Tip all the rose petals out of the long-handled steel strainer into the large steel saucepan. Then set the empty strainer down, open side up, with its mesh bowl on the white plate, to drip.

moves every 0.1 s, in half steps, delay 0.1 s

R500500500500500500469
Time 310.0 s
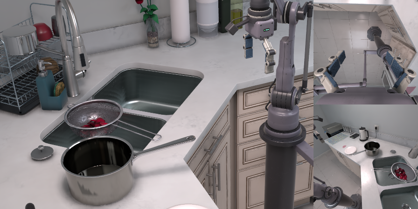C529 R559660583499600500467500594106

R490504501500502500500
R472512503500506502500
R454520504500512504500
R440526505501516506500
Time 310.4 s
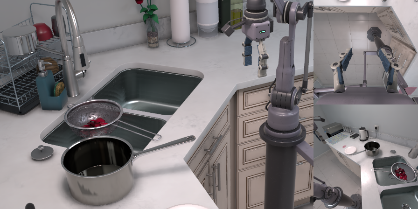C529 R554662583498600500471499596075

R429530509501518508500
R419534512501518510500
R411538515501520510500
R408542520501522510500
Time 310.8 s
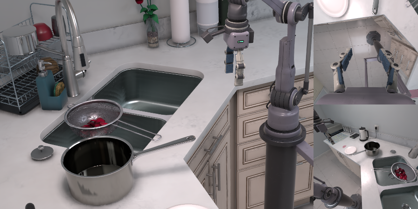C529 R537670586492600502485497599075

R406542524503522510500
R404544526503522512500
R405546530501522512500
R408546536501522510500
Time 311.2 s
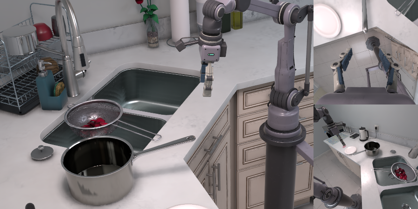C529 R516680592486599505502495600075

R408546542501520510500
R411546545501520510500
R413548549501520510500
R418548553501520510500
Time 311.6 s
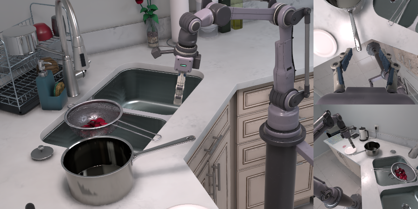C529 R495691603480598509519495598075

R421548558503520510500
R425548564503518510500
R430550567503518510500
R434550571503518510500
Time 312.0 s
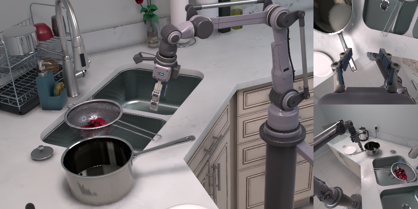C529 R479702617475596514533495594075

R437550574501518510500
R439550578503518510500
R445548579503518510500
R448550581503518510500
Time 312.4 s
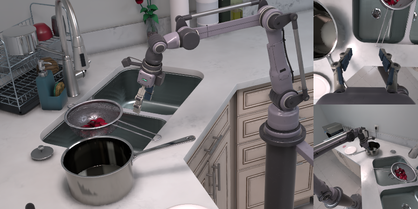C529 R467713634470594519546496589075

R452550585503516510500
R454550586505516511500
R458548584505514511500
R460546584505514511500
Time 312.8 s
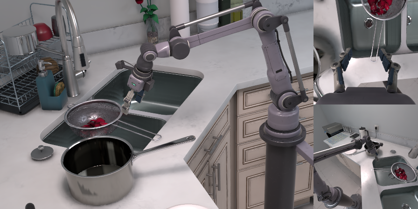C529 R458723650466591525554497584075

R465544579503512510500
R470540570503510510500
R475534560503508508500
R480526549503508506500
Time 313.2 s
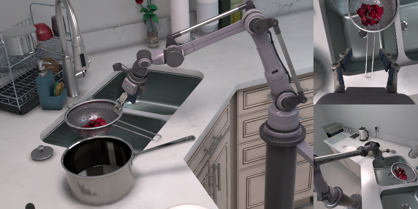C529 R451731666462588529561500579075

R488516530502506504500
R496506513
hold
hold
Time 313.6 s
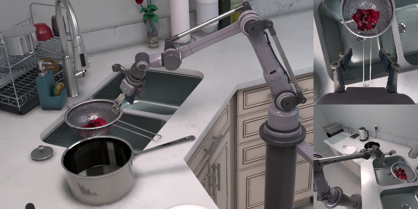C529 R450733670462587531563500578075

R498504500
R491522509
R484542520
R474562531
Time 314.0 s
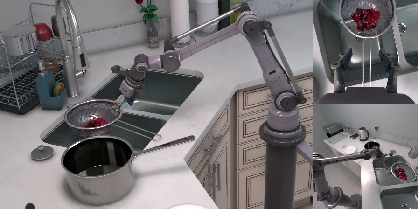C529 R448740673462587531563500578075

R468576536
R466578534
R469572530
R476556521
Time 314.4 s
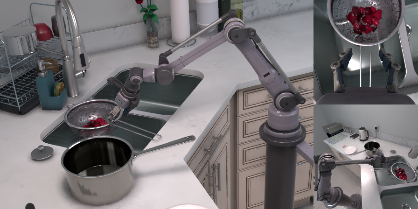C529 R441756680462587532563500578075

R482540514
R489524509
R495512505
R498504502
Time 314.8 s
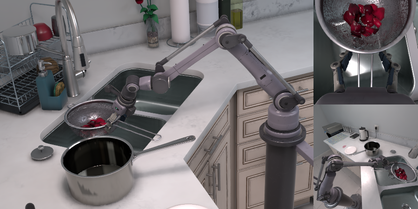C529 R439760682462587531563500578075

hold
hold
R500500500500500502460
R500500500500500502460
R500500498500500500460
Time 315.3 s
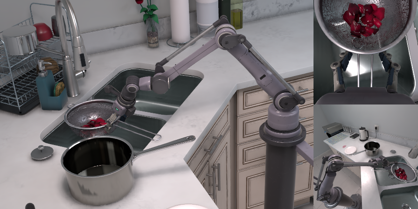C529 R439761682461587531563500578059

R500500500500500500460
R500500500500500500490
R500500500500500500490
R500498500500500500490
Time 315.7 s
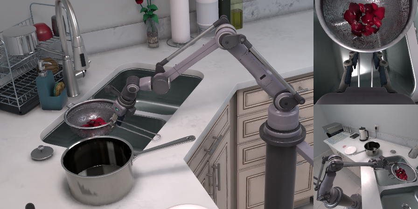C529 R439760682461587532563500578037

R500490500
R500478500
R500454500
R500432500
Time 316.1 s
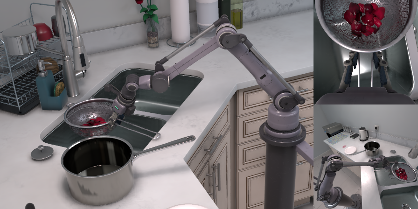C529 R439757682462587531563500578037

R500416500
R500410498502498502500
R501416494502494502500
R502426486502490502500
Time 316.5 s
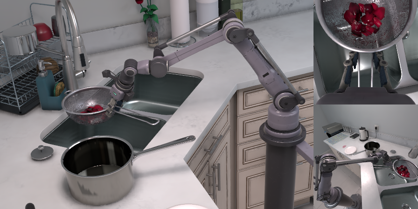C529 R439740682462587531562500578037

R504440481500486502500
R505454477500482502500
R505468475500482502500
R505478475502482502500
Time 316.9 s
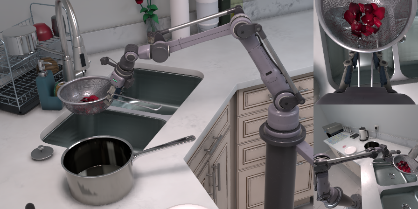C529 R440727677458587525551500586037

R503486479502484502500
R504492483500488502500
R503496490500494502500
hold
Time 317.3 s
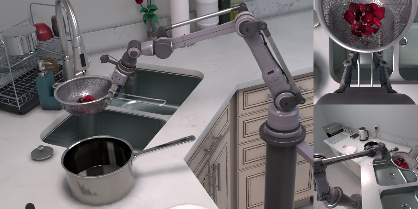C529 R440725673456587521544500590037

hold
R501498492500494502500
R504494481500488504500
R509492473502482504500
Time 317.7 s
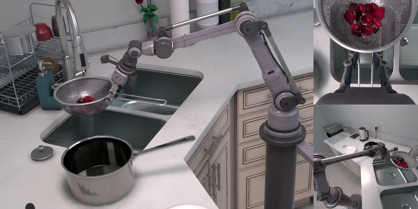C529 R441725671454587519539500592037

R510488467502480502500
R511486460502478500500
R513482456504474498500
R515478456508472497500
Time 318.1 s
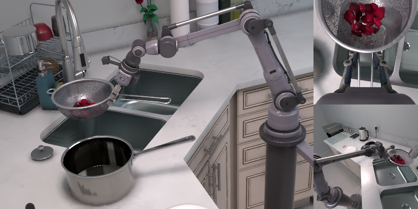C529 R443722663452587513523498597037

R517474456512472497500
R519470455517474494500
R519464457521474493500
R519460457525474493500
